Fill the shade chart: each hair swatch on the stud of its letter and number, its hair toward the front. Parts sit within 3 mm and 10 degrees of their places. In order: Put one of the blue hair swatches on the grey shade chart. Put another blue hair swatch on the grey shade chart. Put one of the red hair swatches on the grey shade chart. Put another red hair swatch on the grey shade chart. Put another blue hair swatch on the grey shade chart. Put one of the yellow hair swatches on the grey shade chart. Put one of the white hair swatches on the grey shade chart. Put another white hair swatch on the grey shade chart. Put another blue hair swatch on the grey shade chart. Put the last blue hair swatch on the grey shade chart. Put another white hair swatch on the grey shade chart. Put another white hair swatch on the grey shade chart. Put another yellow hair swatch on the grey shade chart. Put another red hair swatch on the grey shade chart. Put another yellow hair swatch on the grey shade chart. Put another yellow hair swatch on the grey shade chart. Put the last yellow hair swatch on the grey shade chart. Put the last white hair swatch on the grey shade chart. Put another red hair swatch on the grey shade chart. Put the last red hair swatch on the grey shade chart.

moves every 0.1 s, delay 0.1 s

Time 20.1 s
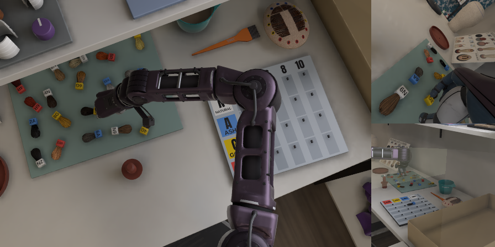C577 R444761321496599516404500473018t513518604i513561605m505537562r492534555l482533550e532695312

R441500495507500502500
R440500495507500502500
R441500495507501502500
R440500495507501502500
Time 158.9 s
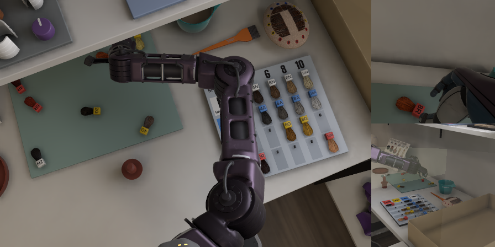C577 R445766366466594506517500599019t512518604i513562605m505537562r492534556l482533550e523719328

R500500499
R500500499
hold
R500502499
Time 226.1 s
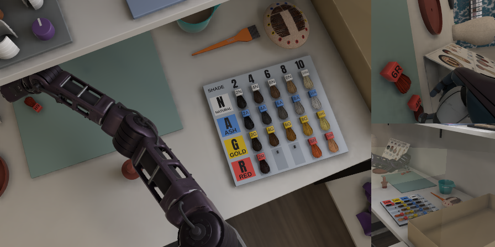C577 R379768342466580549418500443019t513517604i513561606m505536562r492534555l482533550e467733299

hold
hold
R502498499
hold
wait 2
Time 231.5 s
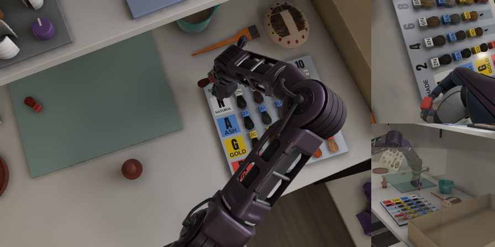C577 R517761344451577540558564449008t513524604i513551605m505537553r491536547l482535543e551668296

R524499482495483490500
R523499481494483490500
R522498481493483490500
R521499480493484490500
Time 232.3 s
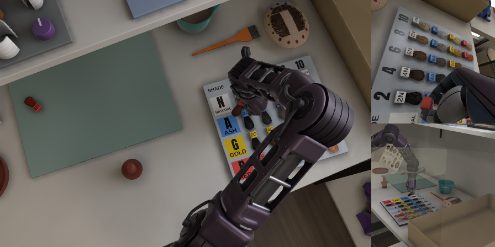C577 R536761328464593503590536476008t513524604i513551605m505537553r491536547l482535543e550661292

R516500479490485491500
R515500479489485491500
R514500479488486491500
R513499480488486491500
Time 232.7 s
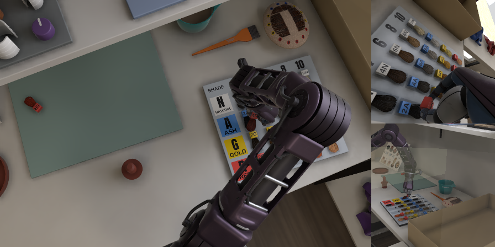C577 R544761319477596484597522492008t514524604i513552605m505537553r491536547l482535543e548658292

R512500480488486491500
R512500480487487491500
R511500480486488491500
R510501480486488492500
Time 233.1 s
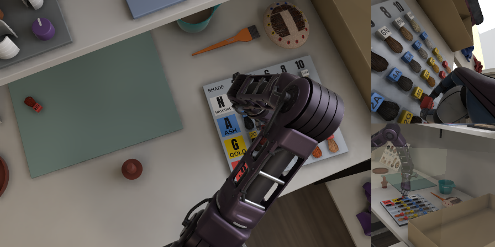C577 R550761310494593465599510508008t514524604i513552605m505537553r491536547l482535543e546658294

R510503480486488492500
R512506481487489493500
R515509482489491494500
R514514486492494495500
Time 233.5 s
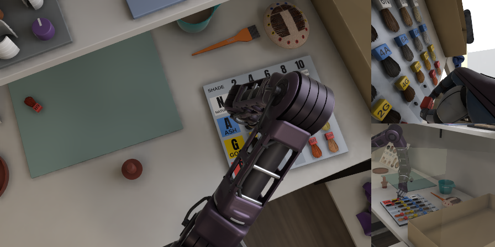C577 R555762302511584448597502523008t514524604i513552605m505537553r491536547l482535543e543661298

R510520492496497497500
R505519496
hold
hold
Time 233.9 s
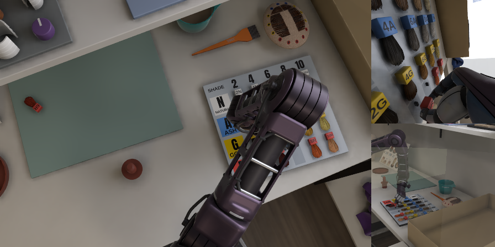C577 R560769298517580442596500529008t514524604i513552605m505537553r491536547l482535543e544669302

hold
R499500500
hold
R498501500499500500500
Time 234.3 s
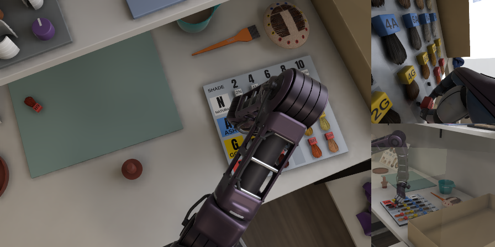C577 R560769298517580442596500529008t514524604i513552605m505537553r491536547l482535543e544669302

R498502500498500501500
R498502500
R498502500499501501500
R498503499t500512496
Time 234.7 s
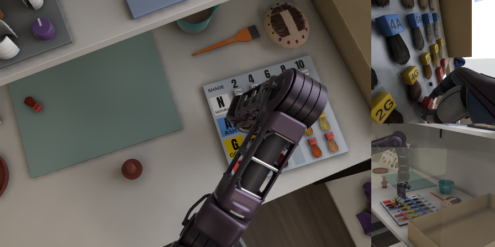C577 R560770298516579441596502529008t514524604i513552605m505537553r491536547l482535543e544670302

R499504499
R500505499
R499505500
hold
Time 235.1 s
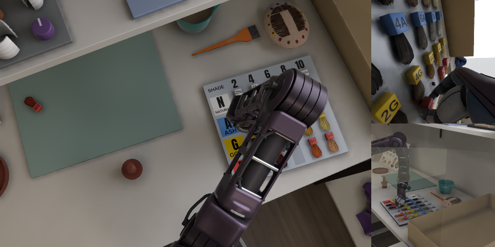C577 R559772298515579440596502528008t513524604i513552605m505537553r491536547l482535543e545672303

hold
hold
Rt501506499i501494499
R499499499t500499500i500499500
Rt500498500i500502500
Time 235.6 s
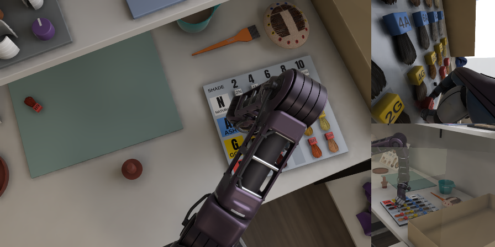C577 R559773298516579440596502528008t513524604i513552606m505537553r491536547l482535543e545673303

Rt500496500i500504500
R500499500t500493500i500508499m500500502r500500501l500500501
R500497500i500508499m500498503r500497503l500500503
R499488500t500497500i500505500m500498506r500498505l500499503
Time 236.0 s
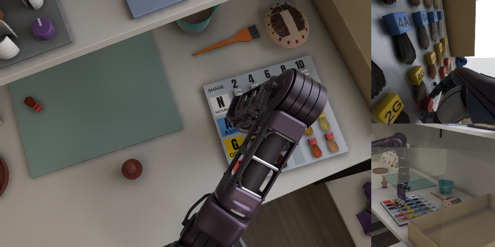C577 R559772298515579440596502528016t513519604i513558605m505537554r491536547l482535543e545672303

R498479499m500499506r500499503l501498505
R492473499501500501500m500500505r500500502l500499503
R484472499502501503500m500501504r500501503
R471476500505504506500r500501503l500500501
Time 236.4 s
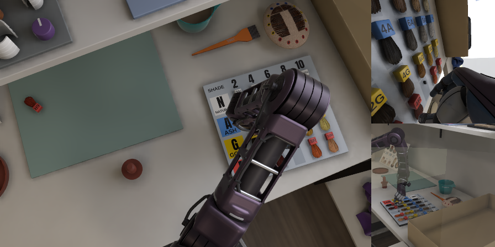C577 R558764298515580441596503528019t513517604i513562606m505536560r491534551l482534548e543665301

R460482500508507509500r500500504
R456489500509508512500r500500502l501500501
R456494500510510514500
R457497501510511515500
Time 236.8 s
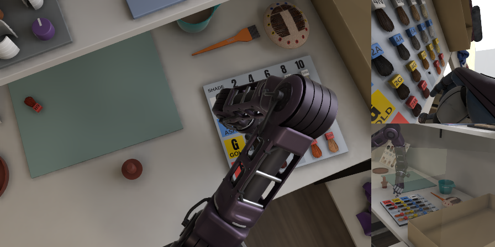C577 R542758298499587450597513520019t513517604i513562606m505536562r491534555l482534549e543657295

R457499502509512515500l500499501
R456500502507513515500
R455500502506513515500
R454501503505514515500
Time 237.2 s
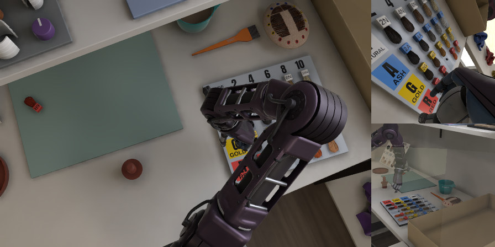C577 R524758300474589463595531506019t513517604i513562606m505536562r491534555l482533550e546656292

R453501503504515514500
R453501504502516514500
R453500504500516514500
R452501505498516513500
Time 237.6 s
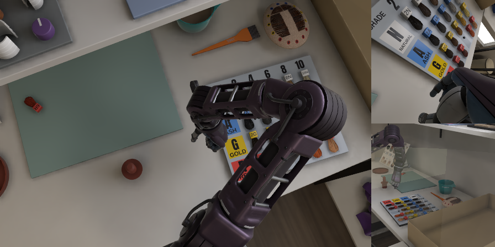C577 R505758302450583475587549489019t513517604i513562606m505536562r491534555l482533550e549661294

R452501505496516512500
R453501506495517511500
R454501506494517510500
R455501506493517510500
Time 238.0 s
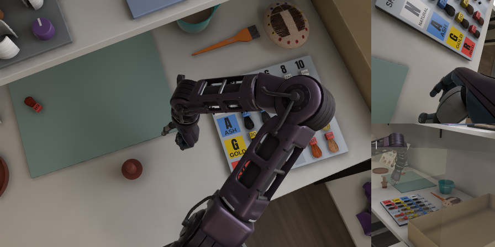C577 R485757304433573484573560468019t513517604i513562606m505536562r491534555l482533550e549672300

R456501506492517509500
R457501506491517508500
R458501507490517507500
R460501507490517505500
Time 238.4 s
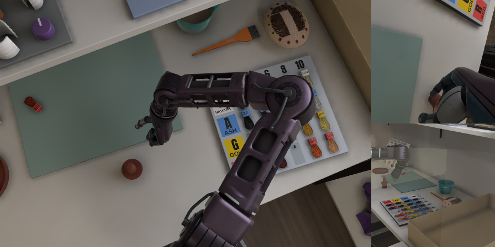C577 R467758307423563493556562445019t513517604i513562606m505536562r491534555l482533550e547689307

R461501507489517504500e484572503
R461500507489517504500e476550504
R462500506489516503500e476529505
R464500506488516502500e475525504
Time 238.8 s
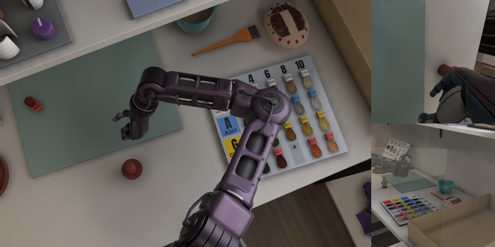C577 R452758311419559502537554425019t513517604i513562606m505536562r491534555l482533550e541717309

R466500506488517501500e476521503
R467500506489517501500e477514504
R468499506489517500500e478510504
R469498506489517499500e477510503
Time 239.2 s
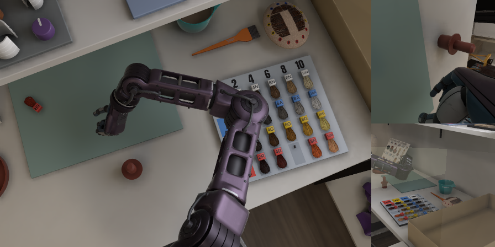C577 R438758314420559511517541410019t513517604i513562606m505536562r491534555l482533550e531725310

R469499506488517499500
R470499506489516498500
R471499506489517497500
R472499507490517497500
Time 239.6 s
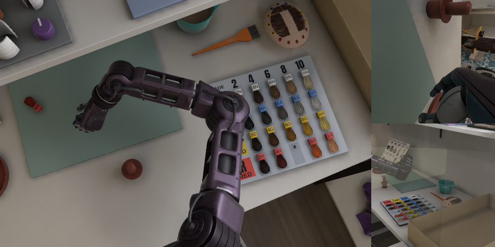C577 R426758317425563519496525403019t513517604i513562606m505536562r491534555l482533550e520730311

R473499506490517496500
R473498506490517496500
R473498506490517495500
R473499507490517495500
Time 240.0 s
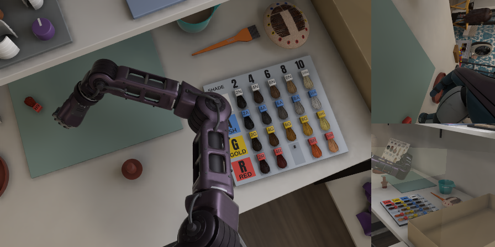C577 R415758321435571526474511404019t513517604i513562606m505536562r491534555l482533550e510732312

R472500507491517494500
R470502508491517493500
R468504508492516493500
R468509509493515493500
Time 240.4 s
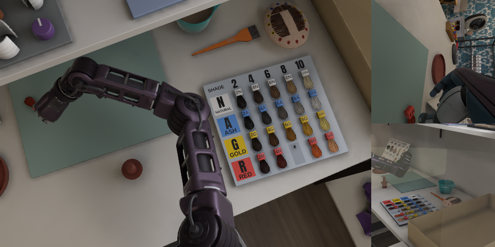C577 R403759324448580529453502412019t513517604i513562606m505536562r491534555l482533550e498732311

R470514508494513494500
R478519506496509496500
R486521504498505498500
R494514502500502499500
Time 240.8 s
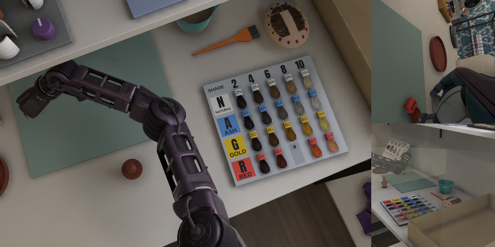C577 R393766328459586530440499420019t513517604i513562606m505536562r491534555l482533550e483731308

hold
hold
hold
R501505499
R501510500501500500500
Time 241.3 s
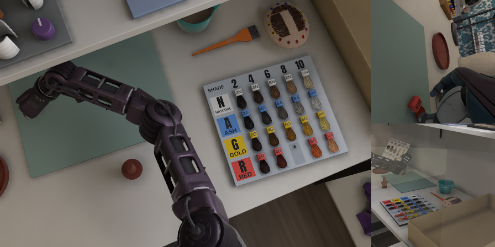C577 R392768328460587530439500421019t513517604i513562606m505536562r491534555l482533550e481732307

R501512500
R501511499t500504500i500494500
R501509499
R500506499t500504500
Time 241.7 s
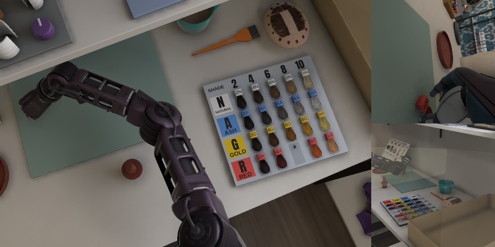C577 R392772329460586531439500421018t513518604i513561606m505536562r491534555l482533550e481734306

Rt500504500i500494499
R500500498i500494500
Rt499503500
Rt499500500i500499500
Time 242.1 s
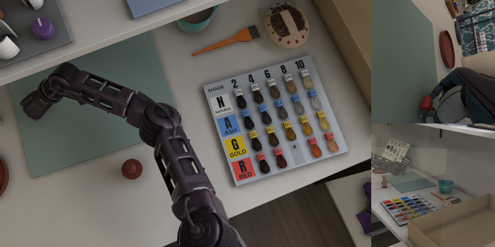C577 R392774328460586531439500421010t513522604i513553605m505536562r491534555l482533550e481734306

Rt500505499i500496498m500500499
Rt501509498i501492497m500500498r500500497l501500498
Rt502512497i502489496m500500497
R500493499t501511497
